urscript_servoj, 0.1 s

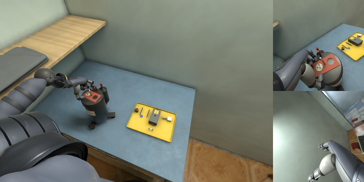R joints 31 120 19 130 -105 68 -15, 427 -343 1634, 94 33 -6, 31 -93 -20, 96, tips 15 -12 123, 21 106 124, 4 106 125, -13 107 122, -28 104 102. L joints -40 50 40 109 76 -57 -6, 362 492 1047, 1 -23 -97, -100 -4 0, 32, tips 15 -15 110, 16 -79 113, 6 -45 62, -10 -43 56, -22 -42 51. Torso joints 891. Base. Head 31 50. Camera 116 39 1599, 55 33 -76, 51 -86 0
servoj([0.5452, 2.0915, 0.3380, 2.2701, -1.8361, 1.1834, -0.2651]) # right
rq_move(0) # right
set_thumb([0.015, -0.012, 0.123]) # right
set_index([0.021, 0.106, 0.124]) # right
set_middle([0.004, 0.106, 0.125]) # right
set_ring([-0.013, 0.107, 0.122]) # right
set_little([-0.028, 0.104, 0.102]) # right
servoj([-0.7064, 0.8781, 0.6999, 1.9064, 1.3343, -0.9963, -0.0965]) # left
rq_move(169) # left
set_thumb([0.015, -0.015, 0.110]) # left
set_index([0.016, -0.079, 0.113]) # left
set_middle([0.006, -0.045, 0.062]) # left
set_ring([-0.010, -0.043, 0.056]) # left
set_little([-0.022, -0.042, 0.051]) # left
set_torso([0.891])
set_base([0.000, 0.000, 0.0000])
set_head([0.5393, 0.8691])

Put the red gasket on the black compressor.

servoj([0.5341, 2.0975, 0.3418, 2.2675, -1.8383, 1.1785, -0.2597]) # right
servoj([-0.7019, 0.8822, 0.6904, 1.8989, 1.3348, -0.9958, -0.0964]) # left
rq_move(156) # left
set_thumb([0.014, -0.012, 0.113]) # left
set_index([0.015, -0.085, 0.119]) # left
set_middle([0.006, -0.045, 0.063]) # left
set_ring([-0.010, -0.043, 0.057]) # left
set_little([-0.022, -0.042, 0.052]) # left
set_base([0.000, 0.000, 0.0005])
set_head([0.5370, 0.8686])
